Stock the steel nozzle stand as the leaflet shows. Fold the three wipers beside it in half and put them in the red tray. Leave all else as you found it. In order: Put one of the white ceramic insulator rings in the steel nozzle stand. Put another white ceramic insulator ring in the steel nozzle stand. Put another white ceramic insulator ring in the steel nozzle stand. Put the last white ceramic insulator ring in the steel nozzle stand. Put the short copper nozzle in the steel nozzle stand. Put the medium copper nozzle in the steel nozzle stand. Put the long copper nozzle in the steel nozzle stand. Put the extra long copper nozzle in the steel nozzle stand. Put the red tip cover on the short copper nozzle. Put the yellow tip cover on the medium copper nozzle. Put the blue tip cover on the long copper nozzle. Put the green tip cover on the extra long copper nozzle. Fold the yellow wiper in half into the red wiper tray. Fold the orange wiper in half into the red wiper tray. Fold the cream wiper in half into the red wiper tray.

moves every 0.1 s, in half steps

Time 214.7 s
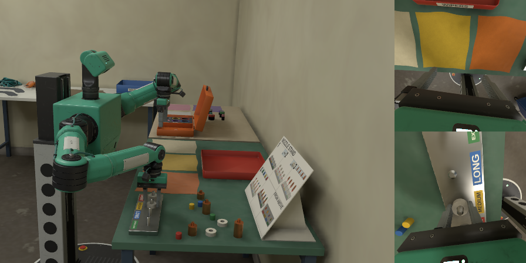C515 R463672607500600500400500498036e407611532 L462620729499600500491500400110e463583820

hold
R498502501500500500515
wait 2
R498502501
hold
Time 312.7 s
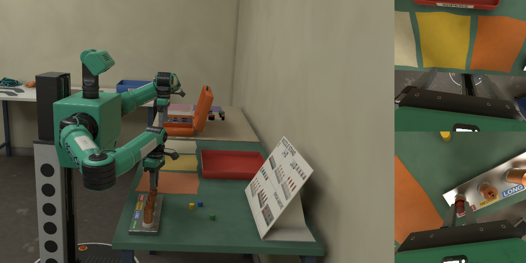C515 R463661626500600500473500404020e426612540 L462620729499600500491500400110e463582820

R498508501
R498504501
hold
hold
R498506501498500501490
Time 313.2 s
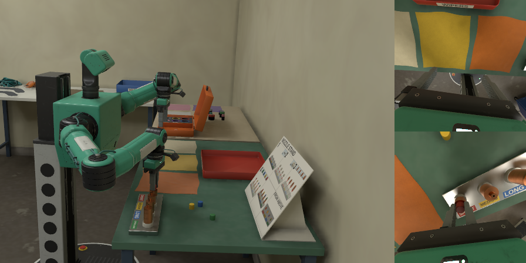C515 R463662626500600500473500404020e426613540 L462620729499600500491500400110e463583820

R498510501
R498512501500500500500
R498516501
R498518501
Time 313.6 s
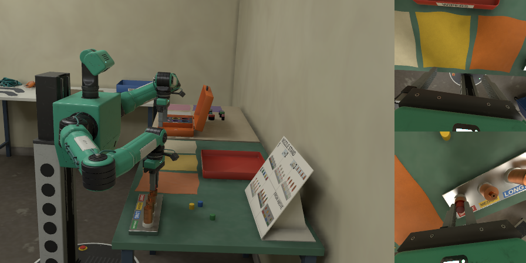C515 R463662626500600500473500404020e426613540 L461620729500600500491500400110e463583820

R498522501
hold
R498522501
hold
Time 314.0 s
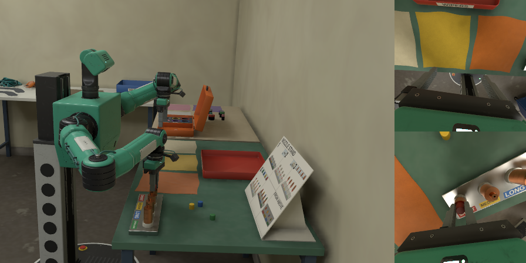C515 R463663626500600500473500404020e426613540 L461621729499600500491500400110e463583820

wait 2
R498516501
R498512501
R498508501
R498504501
R498500501
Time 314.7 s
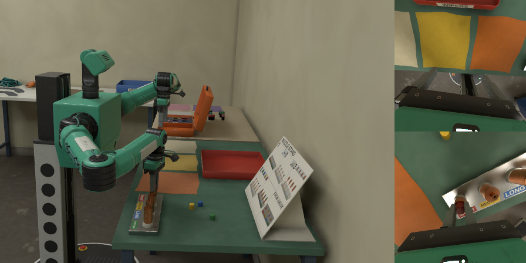C515 R463663626500600500473500404020e426613540 L462621729499600500491500400110e463583820

R498498501
R498494501
R498492501
hold
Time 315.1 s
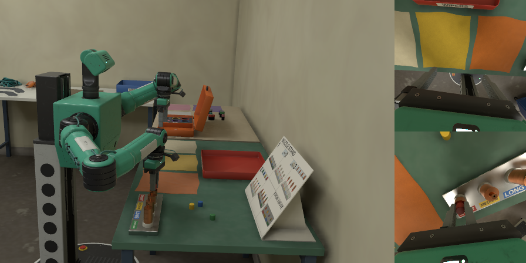C515 R463662626500600500473500404020e426613540 L462620729499600500491500400110e463582820

hold
hold
R497502499
R497504499500500500518e501494502
hold
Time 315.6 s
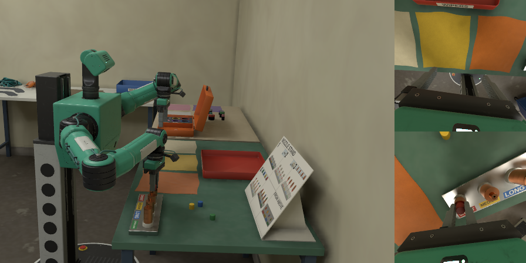C515 R463663626500600500473500404032e426613540 L462621729499600500491500400110e463583820

R498500501
hold
hold
hold
R500482500
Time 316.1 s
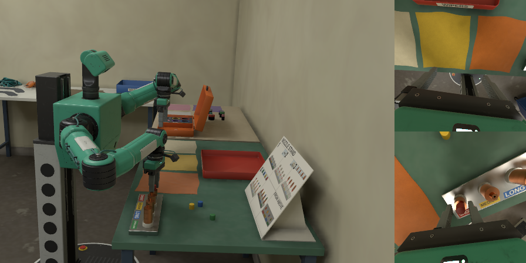C515 R463662626500600500473500404038e426612540 L462620729499600500491500400110e463583820

R504466500
R519460496
R533464493
R549478489
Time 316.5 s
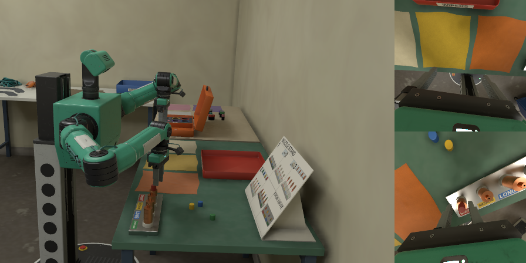C515 R468655625500600500473500404038e428610541 L462620729499600500491500400110e463583820

R561492486
R566500484
R570502482
R573502482e525498516
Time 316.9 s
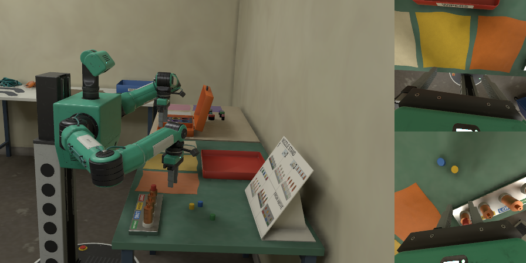C515 R483655621499600500473500404038e432610543 L462620729499600500491500400110e463583820

R571504483
R568508483
R562516484
R549526489
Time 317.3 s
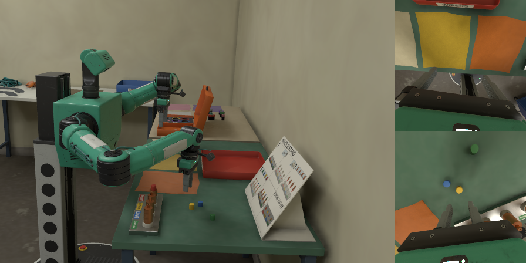C515 R498658618499600500473500404038e437611546 L462621729499600500491500400110e463582820

R532538491
R519542494
R510536497
R504518500
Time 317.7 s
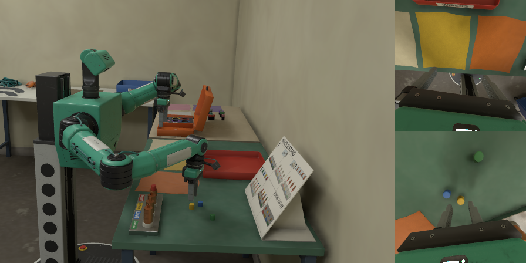C515 R502666617499600500473500404038e438614547 L462620729499600500491500400110e463582820

hold
R498498501
hold
R497500499499500498497
R497508499500500500497
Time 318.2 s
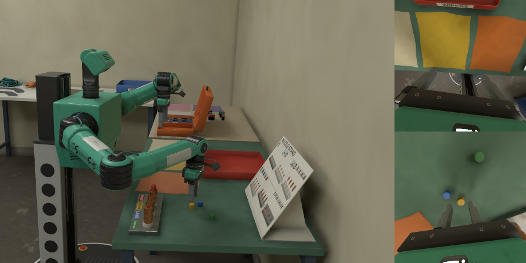C515 R502666617500600500473500404035e438615547 L462620729499600500491500400110e463582820

R497520499500500500497
R497530499
R496534500
R498530501
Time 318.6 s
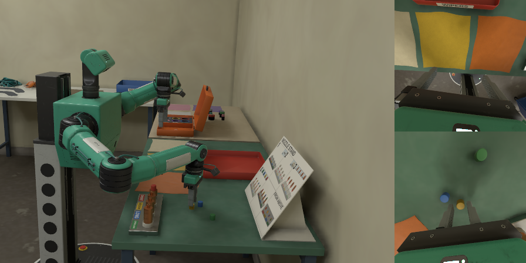C515 R502673616500600500473500404032e438617547 L462620729499600500491500400110e463582820

R498524501
R498512501
hold
R498498501
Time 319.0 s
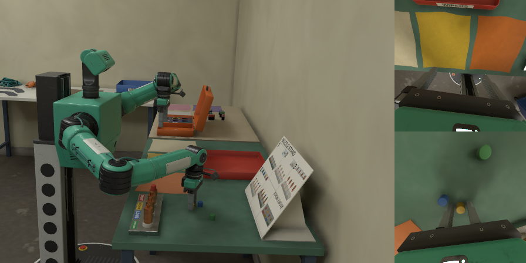C515 R502676616500600500473500404032e438619548 L462620729499600500491500400110e463582820

R498498501500500500495
hold
R497498499500500500495
hold
